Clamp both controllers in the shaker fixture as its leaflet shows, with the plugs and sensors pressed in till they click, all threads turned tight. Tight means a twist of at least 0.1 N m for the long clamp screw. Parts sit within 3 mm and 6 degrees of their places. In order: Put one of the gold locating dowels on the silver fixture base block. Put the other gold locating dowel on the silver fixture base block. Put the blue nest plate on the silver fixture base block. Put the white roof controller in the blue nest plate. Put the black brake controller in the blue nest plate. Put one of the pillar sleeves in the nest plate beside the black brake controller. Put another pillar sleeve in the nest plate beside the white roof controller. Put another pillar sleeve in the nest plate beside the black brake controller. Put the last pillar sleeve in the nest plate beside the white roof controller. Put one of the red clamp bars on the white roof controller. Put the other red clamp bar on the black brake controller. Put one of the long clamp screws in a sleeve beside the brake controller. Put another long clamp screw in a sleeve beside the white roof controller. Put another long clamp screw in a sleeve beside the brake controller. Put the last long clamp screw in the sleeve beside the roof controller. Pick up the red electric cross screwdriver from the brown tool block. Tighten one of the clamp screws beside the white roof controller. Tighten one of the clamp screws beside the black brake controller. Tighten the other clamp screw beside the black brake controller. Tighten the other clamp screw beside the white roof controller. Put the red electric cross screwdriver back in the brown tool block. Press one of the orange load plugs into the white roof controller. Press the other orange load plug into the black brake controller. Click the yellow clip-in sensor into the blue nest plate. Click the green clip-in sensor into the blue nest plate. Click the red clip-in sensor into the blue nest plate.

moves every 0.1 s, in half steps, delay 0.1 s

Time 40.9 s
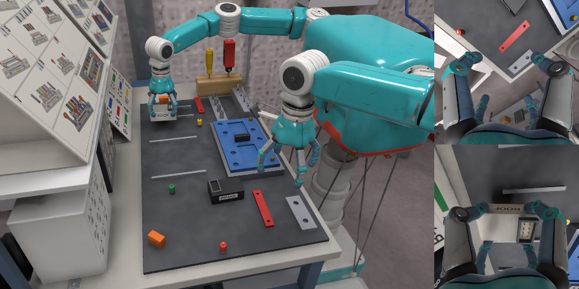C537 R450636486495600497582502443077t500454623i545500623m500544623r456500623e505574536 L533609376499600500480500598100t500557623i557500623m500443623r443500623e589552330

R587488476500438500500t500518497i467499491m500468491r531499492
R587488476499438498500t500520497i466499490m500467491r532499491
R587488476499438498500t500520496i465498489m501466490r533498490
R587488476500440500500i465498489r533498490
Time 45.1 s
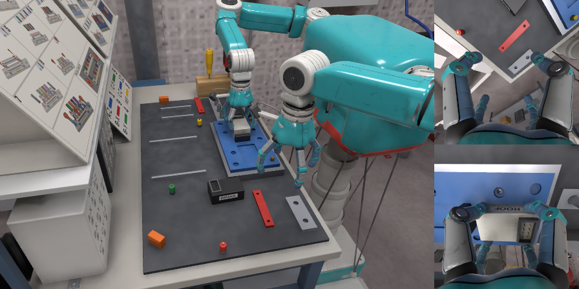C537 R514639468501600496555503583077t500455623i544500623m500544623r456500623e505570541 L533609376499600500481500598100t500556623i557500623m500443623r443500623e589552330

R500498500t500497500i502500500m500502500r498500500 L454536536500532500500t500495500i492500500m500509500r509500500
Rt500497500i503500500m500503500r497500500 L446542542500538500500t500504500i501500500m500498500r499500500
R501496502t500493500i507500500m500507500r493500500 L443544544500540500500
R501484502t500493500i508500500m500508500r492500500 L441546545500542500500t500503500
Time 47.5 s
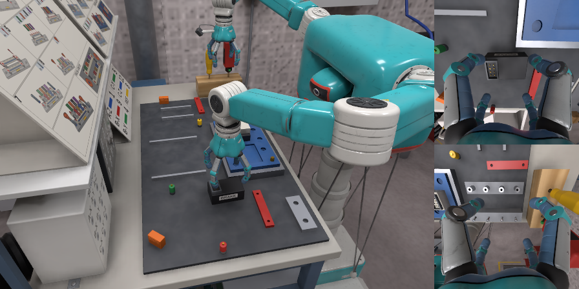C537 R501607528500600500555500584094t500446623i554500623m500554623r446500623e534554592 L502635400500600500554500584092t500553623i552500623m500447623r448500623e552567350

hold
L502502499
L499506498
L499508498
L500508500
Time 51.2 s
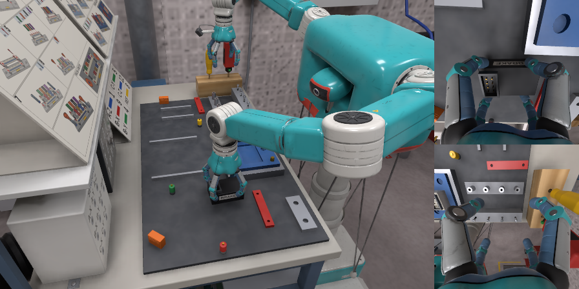C537 R501607527500600500555500584094t500446623i554500623m500554623r446500623e534554592 L501648400500600500552500585076t500546623i545500623m500457623r457500623e550574351

L501456502t500471492i457500484m500542484r541500484
L505438506500492500500t500475495i462500488m500537488r536500488
L513436518500478500500t500478496i466500490m500533490r532500490
L522450531500462500500t500479496i468500491m500531491r530500491
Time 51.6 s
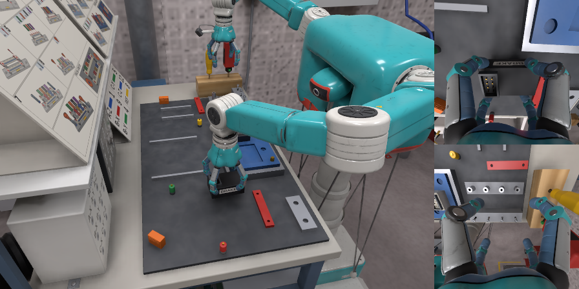C537 R501607527500600500555500584094t500446623i554500623m500554623r446500623e534554592 L500642400500600500552500586076t500546623i545500623m500457623r457500623e551570351

L529474543500446500500r530500492
L531492549500436500500i467500491m500532491r531500491
L531496552500432500500
L532498554500432500500t500477496i466500490m500533490r532500490e485488523
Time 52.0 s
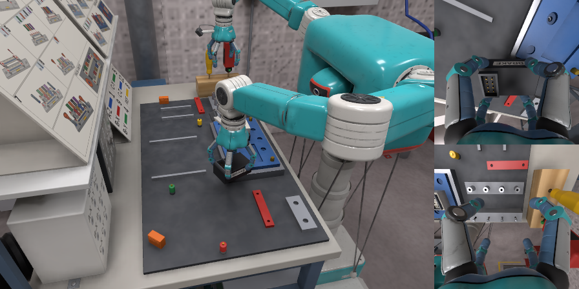C537 R501607527500600500555500584094t500446623i554500623m500554623r446500623e534554592 L506634409500600500515500599076t500546623i545500623m500456623r457500623e550566353

L533498552500432500500e484484526
L533498552500432500500
L533498552500432500500
L532498551500434500500
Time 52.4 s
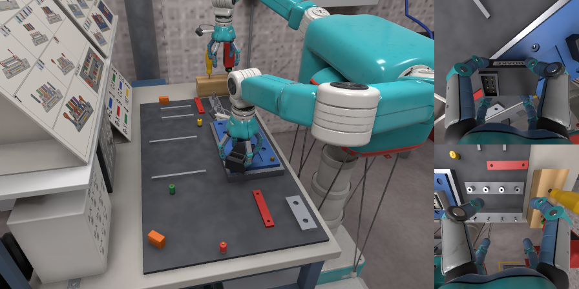C537 R501607527500600500555500584094t500446623i554500623m500554623r446500623e534554592 L513635421500600500463500593076t500546623i545500623m500456623r457500623e546563359

L531498549500436500500i465500490m500534490r533500490
L529498543500442500500
L522496533500456500500
L514496519500472500500
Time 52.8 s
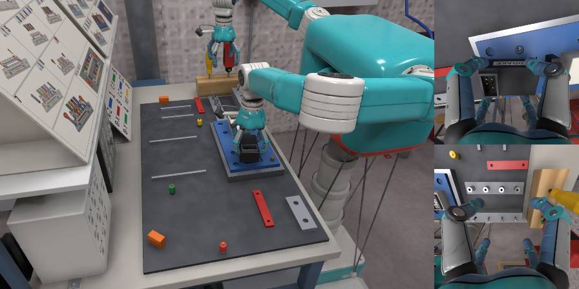C537 R501607527500600500555500584094t500446623i554500623m500554623r446500623e534554592 L519635430500600500428500569076t500546623i545500623m500456623r457500623e543562365

L506496508
hold
hold
L503496500501500502500
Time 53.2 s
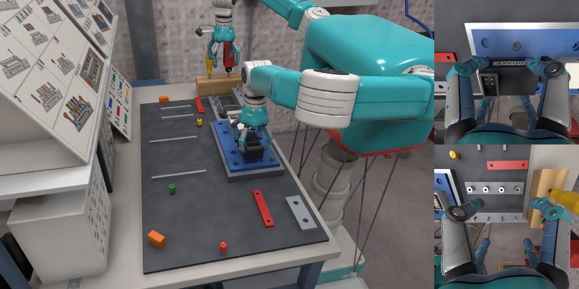C537 R501607527500600500555500584094t500446623i554500623m500554623r446500623e534554592 L521635434500600500417500556076t500546623i545500623m500456623r457500623e542562367

L503500500502500503500
L504504502503502508500
L503506500504502509500
L503506500503500508500
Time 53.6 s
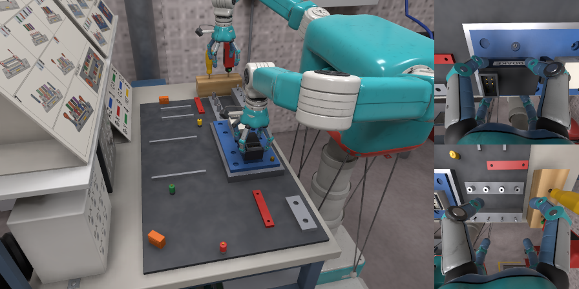C537 R501607527500600500555500584094t500446623i554500623m500554623r446500623e534554592 L521636434497600501417496556076t500546623i545500623m500456623r457500623e542562367

L503506500
L503504500
L506502498
L509500496
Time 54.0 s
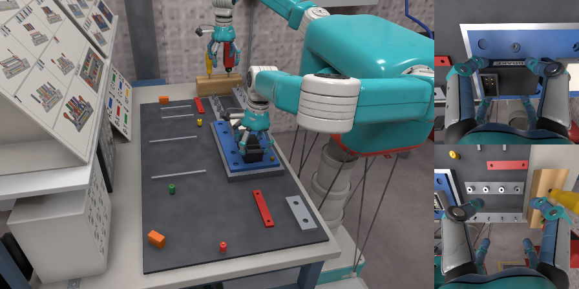C537 R501607527500600500555500584094t500446623i554500623m500554623r446500623e534554592 L521638434493600503418493556076t500546623i545500623m500456623r457500623e542563366

L508500497
L502502499499500498500
L500504500499500496500
L500502500498500494500
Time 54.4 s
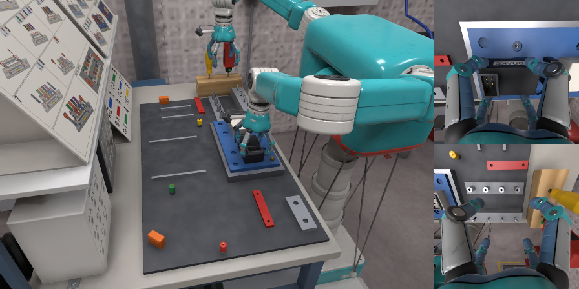C537 R501607527500600500555500584094t500446623i554500623m500554623r446500623e534554592 L522639434494600503418494556076t500546623i545500623m500456623r457500623e542563365

L498500501498500494500
L497500502498500494500
L500500503
hold
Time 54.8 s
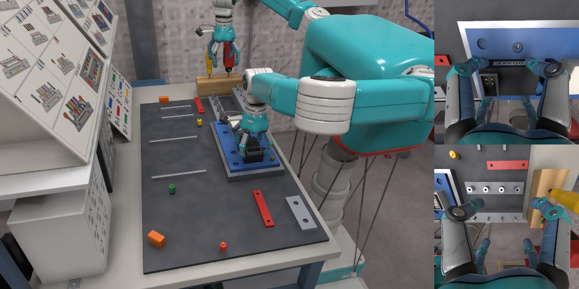C537 R501607527500600500555500584094t500446623i554500623m500554623r446500623e534554592 L521640434499600501417499556076t500546623i545500623m500456623r457500623e541564367

L501500502
hold
L500500500500500500500
hold
Rt500502500i497500500m500497500r503500500 Lt500480496i470500492m500530492r529500492
R501508487t500510500i489500500m500489500r511500500 Lt500492499i487500498m500513498r512500498
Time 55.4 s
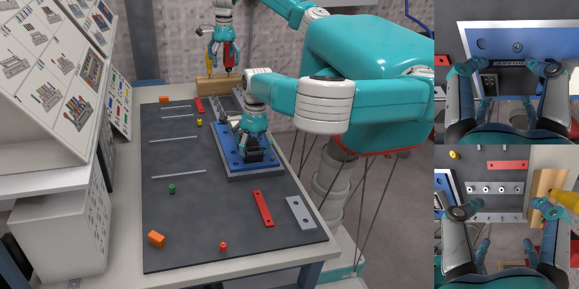C537 R501607527500600500555500584094t500446623i554500623m500554623r446500623e534554592 L521640434499600501417499556076t500546623i545500623m500456623r457500623e541565367

R500522470t500511500i488500500m500488500r512500500 L501498502t500501500i501500500m500499500r499500500
R500538453t500509500i488500500m500488500r512500500 Lt500502500i501500500m500498500r498500500
R499548441t500505500i488500500m500488500r512500500 L500496500t500503500i502500500m500498500r497500500
R499554434t500504500i488500500m500488500r512500500 Lt500503500i503500500m500497500r497500500
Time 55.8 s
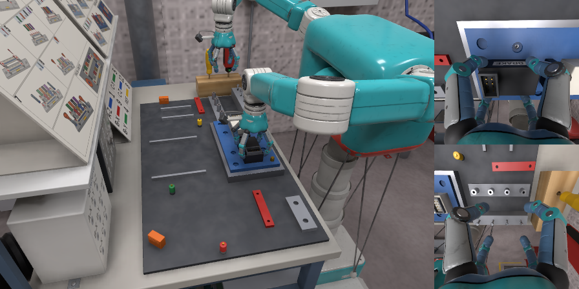C537 R501611523500600500555500584076t500456623i545500623m500545623r456500623e529556588 L521640434499600501417499556080t500548623i547500623m500455623r455500623e541565367

R499556431t500510500i488500500m500488500r512500500 L502492499t500507500i507500500m500492500r491500500
R500554433498502501500t500512500i488500500m500488500r512500500e455522441 L503476500i507500500m500491500r490500500
R498550437t500512500i488500500m500489500r511500500 L502456499t500503500i504500500m500494500r494500500
R499538448t500512500i495500500m500495500r505500500 L507446480m500498500
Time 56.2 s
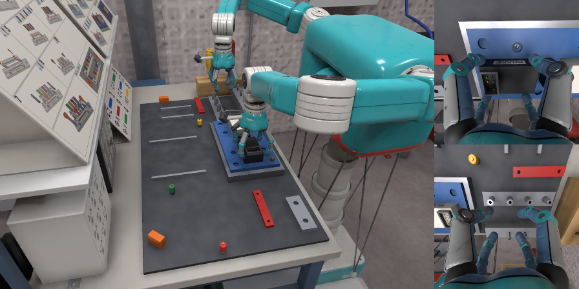C537 R500625506500600500555500583051t500466623i530500623m500530623r471500623e518561576 L521638434499600501417499556093t500554623i553500623m500448623r448500623e541563367

R500528463t500506500i495500500m500495500r505500500 L513444453t500499500r501500500e534462458
R502514479t500506500 L516450434t500499500m500501500
Rt500506497i489500496m500490496r510500496 L518460420
R503498500t500502500i499500500m500499500r501500500 L519466414
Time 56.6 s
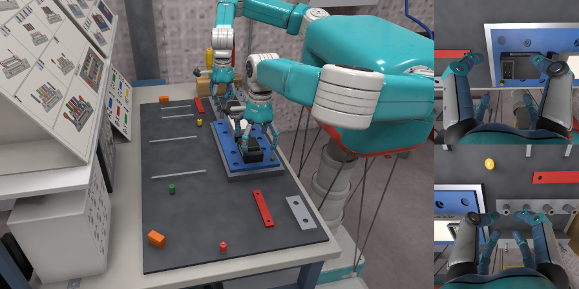C537 R500632498500600500556500583034t500476623i524500623m500523623r477500623e513565568 L523628427499600501417498556096t500554623i554500623m500446623r446500623e548556359

L519468414
L521466413
L519466414499502498500
L519466414e575484453
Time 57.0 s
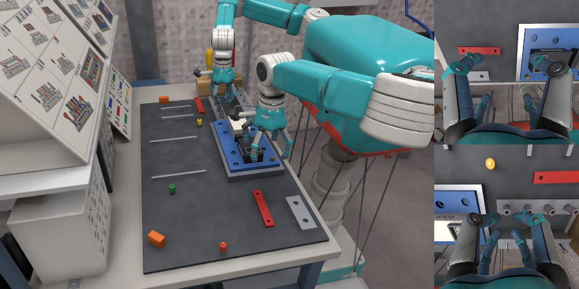C537 R500632497500600499556501583029t500478623i521500623m500521623r479500623e513565568 L527620406499600501417498556094t500554623i554500623m500446623r446500623e563554343

L519466414
L520468419
L518470423
L513474436
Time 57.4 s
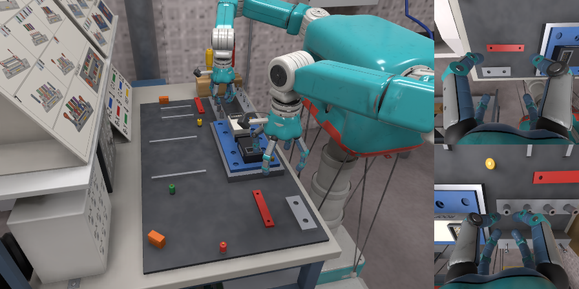C537 R500632498500600499556501583030t500478623i522500623m500522623r479500623e513565568 L531613387499600501418499557094t500554623i554500623m500446623r446500623e580551334

L510480453
L507488475
L502494493
hold
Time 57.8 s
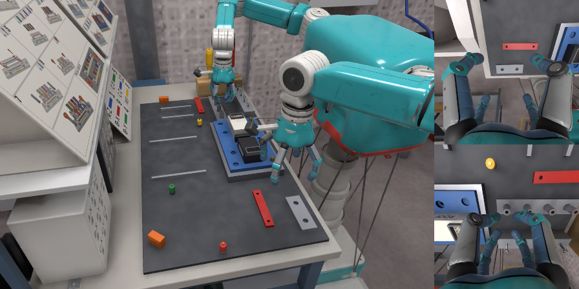C537 R500632497500600499556501583030t500478623i522500623m500522623r479500623e513565568 L533609376500600501418499557094t500554623i554500623m500446623r446500623e589552330

hold
R500516500 L503498500t500498500i497500500m500503500r503500500
R500534500 Lt500489500i489500500m500511500r511500500
R501540502 Lt500489500i488500500m500512500r512500500
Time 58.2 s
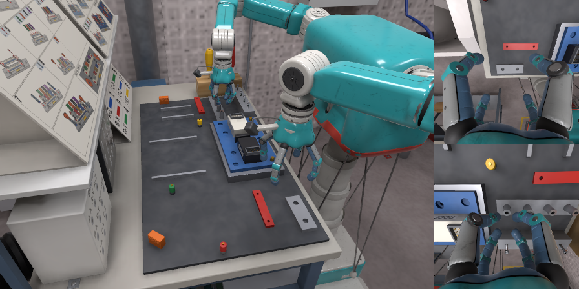C537 R500633497499600499556501583030t500478623i522500623m500522623r479500623e512566568 L533609376500600500418499557094t500554623i554500623m500446623r446500623e589552330

R501536502 Lt500491500i488500500m500512500r512500500
R502532499 Lt500495500i488500500m500512500r512500500
R502526499 Lt500496500i488500500m500512500r512500500
R501514502 Lt500490500i488500500m500511500r511500500
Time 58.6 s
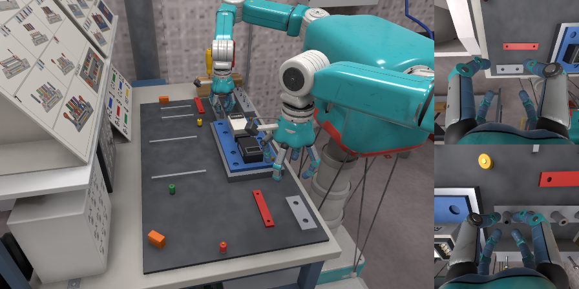C537 R500643497500600499556501583030t500478623i522500623m500522623r479500623e511571567 L533609376500600500418500557069t500542623i540500623m500460623r460500623e589552330

R501504502 Lt500488500i495500500m500505500r505500500
Lt500492500i498500500
Lt500491497i485500495m500516495r516500495
Rt500505500i495500500m500496500r504500500 Lt500498500i498500500m500502500r502500500
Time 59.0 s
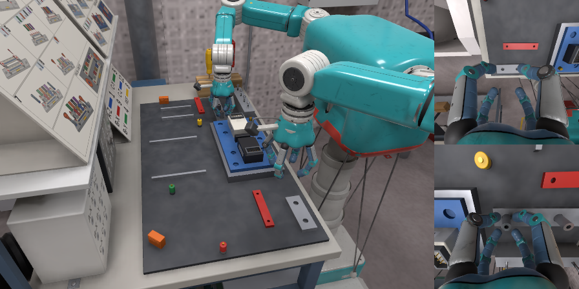C537 R500645498500600499556501583030t500478623i522500623m500522623r479500623e511572567 L533609376500600500418500557049t500531623i531500623m500469623r469500623e589552330

Rt500506500m500495500r505500500 Lt500488496i483500494m500517494r517500494
Rt500506500i494500500m500495500r505500500 Lt500501502i505500502m500495502r495500502
Rt500506500i494500500m500495500r505500500
Rt500505500i494500500m500495500r505500500 Lt500506502m500491503r491500503
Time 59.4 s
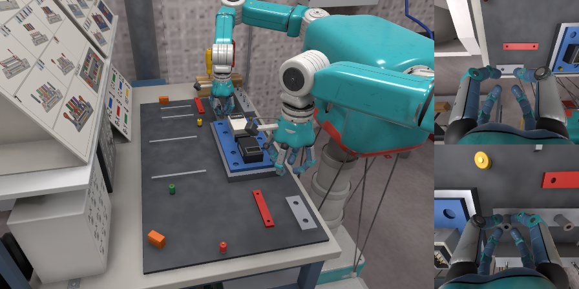C537 R500645498500600499556501583021t500484623i517500623m500518623r482500623e511572567 L533609376500600500418500557029t500523621i520500620m500480620r480500620e589552330

Rt500502499i498500499m500498499r502500499
Rt500509495i487500493m500487493r513500493
Rt500514492i480500488m500480488r520500488
R503492500t500517490i476500485m500476485r523500486
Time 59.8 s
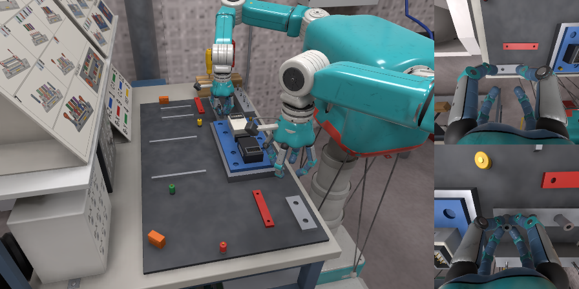C537 R500645498500600499556501583013t500488623i513500623m500514623r487500622e511572567 L533609376500600500418500557043t500529623i528500623m500472623r472500623e589552330

R503472500t500521485i470500476m500468476r530500477
R500448500t500520486i471500478
R502422499t500518488i474500481m500469477r530500478
R502408493t500514491i478500484m500469478r530500479
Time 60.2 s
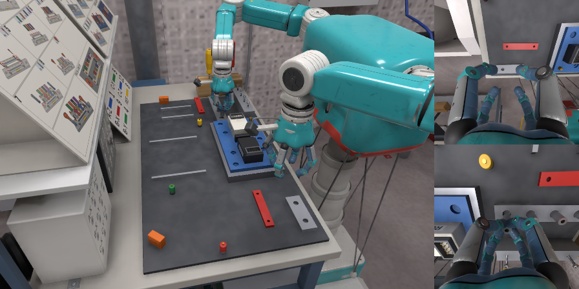C537 R500639498500600499556501583007t500493620i507500620m500514622r487500622e512569568 L533609376500600500418500557044t500529623i528500623m500472623r472500623e589552330

R505420466e497456472
R508440437t500513491i479501485m499470479r529501479
R512468415t500512492i480501487m499471480r528501480
R515492402i481501487m499471480r528501480
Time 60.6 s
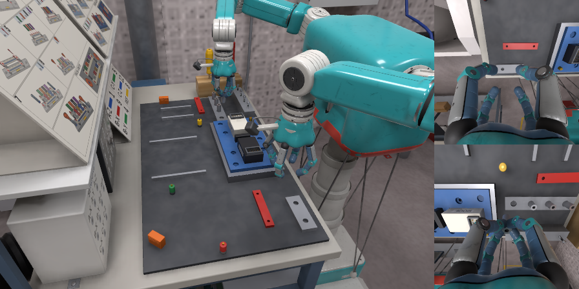C537 R501623490499600499556501583008t500493620i507500620m500514623r487500622e511561562 L533609376500600500418500557044t500529623i528500623m500472623r472500623e589552330

R516504399t500511493i482502488m499472481r527502481
R513504399i483502488m498472481r527502481
R514504401t499510494i483502489m498473482r526502482
R514504401t499510494i484502490m498473482r526502483
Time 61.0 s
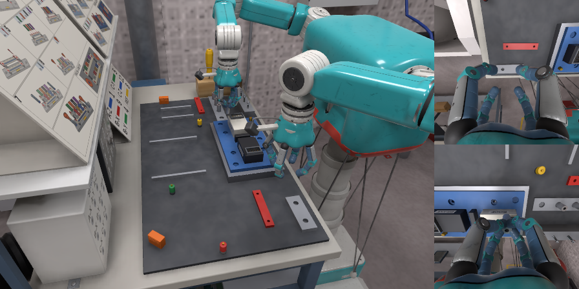C537 R504623468500600500556500583008t500493620i507500620m500514623r487500622e506562541 L533609376500600500418500557044t500529623i528500623m500472623r472500623e589552330

R514502401t499510494i485503490m497474482r526503483
R515504402t499509494i485503491m497474483r525503483
R514516411t499509495i486503492m497475484r524503484
R512526425t499508495i487503492m497475484r524503484
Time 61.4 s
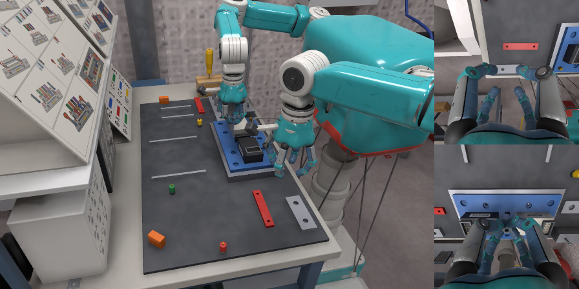C537 R507624446500600500556500583008t500493621i508500621m500514623r487500623e508564519 L533609376500600500418500557044t500529623i528500623m500472623r472500623e589552330

R507536458t499508496i488504493m497476485r523503485
R503538488t499507496i488504493m497476485r523503486
R501524502t499507496i489504494m496477485r522504486
Rt499506496i490504494m496478486r521504486
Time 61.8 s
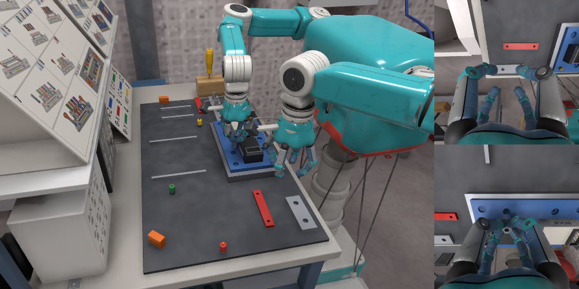C537 R508631436500600500556500583009t500492621i508500621m500514623r487500623e510569508 L533609376500600500418499557044t500529623i528500623m500472623r472500623e589552330

Rt499505497i492504495m496478487r521504487
Rt499505497i492504495m496479487r520504487
Rt499506497i491504495m496478486r521504487
R499500498502500493500t499507496i489504494m496476484r523504485
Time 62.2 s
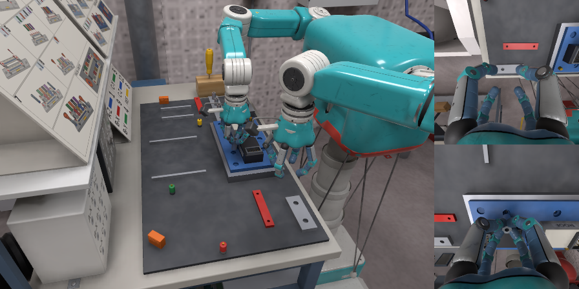C537 R508633436500600499556501583009t500492621i509500621m500514623r487500622e510570508 L533609376500600500418500557044t500529623i528500623m500472623r472500623e589552330

R496504498504500485500t499508496i488504494m496474483r524504484
R496506498504500482500t499508496i489505494m496476484r523504485
R494504499505500479500t499507496i489505494m496476484r523504485
R494504499506500478500t499506496i490505494m496476484r523504485
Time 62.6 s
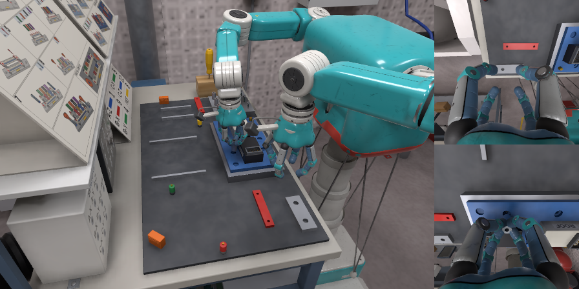C537 R507634435511599502555492583009t500492622i509500621m500514623r487500622e511572506 L533609376500600500418500557044t500529623i528500623m500472623r472500623e589552330

R494506499505500479500t499505497i492505495m495477485r522504486
R498504497504500485500t499505497i493505496m495478486r521504486
R499504498503500490500t499506497i491505495m495476485r523504485
R500504500501498494500t499507496i489505494m495474483r525504483
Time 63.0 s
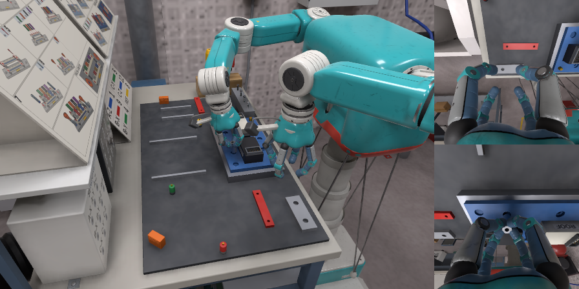C537 R506636435525597506553481582009t500491621i509500621m500514623r487500622e512577502 L533609376500600500418500557044t500529623i528500623m500472623r472500623e589552330

R500506500t499508496i488505494m495474482r525505483
R497504500500500500500t499505497i492505496m495477485r522505486
R494500499t499503499i495505498m496481489r518505489
R500498500498500511500t499503499i495505498m496481489r518505489
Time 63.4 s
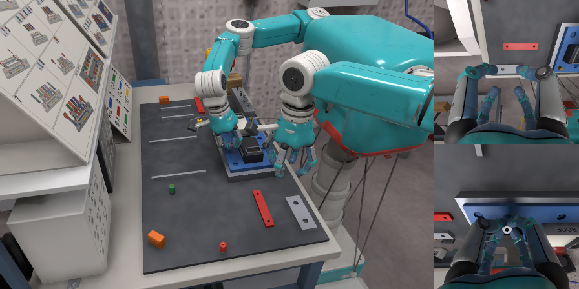C537 R505637435527596506552480583009t500491622i509500622m500514623r487500622e513578501 L533609376500600500418500557044t500529623i528500623m500472623r472500623e589552330

R507498502495500521500t499503499i495504498m496481489r518505490
R511498505495500524500t499503498i495504497m496482489r517504490
R512498503495500521500t499503498i496504498m496484491r515504491
R510498500496500515500t499502498i497504498m496485492r514504492
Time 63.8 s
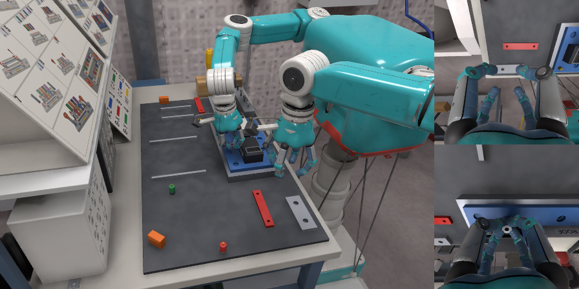C537 R506638435512599504555490583010t500491622i510500622m500514623r487500622e511576504 L533609376500600500418500557044t500529623i528500623m500472623r472500623e589552330

R506498501500502510500t499502499i496504498m496484491r516504491
R506498501501500504500t499504498i494504497m496480488r519504488
R503498500t499506497i491504495m496477486r522504486
R501498502500500500500t499506497i491504495m496477485r522504486
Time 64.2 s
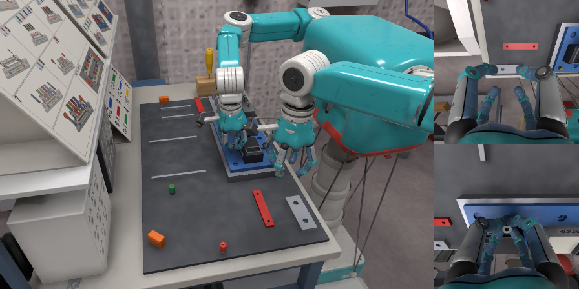C537 R507638435506600503555494583010t500491622i510500622m500514623r487500622e511574505 L533609376500600500418500557044t500529623i528500623m500472623r472500623e589552330

Rt499506497i491504495m496477485r522504486
R503498500t499505497i492504496m496477486r522504486
Rt499505497i492504496m496478486r521504486
Rt499505497i493504496m496478486r522504486
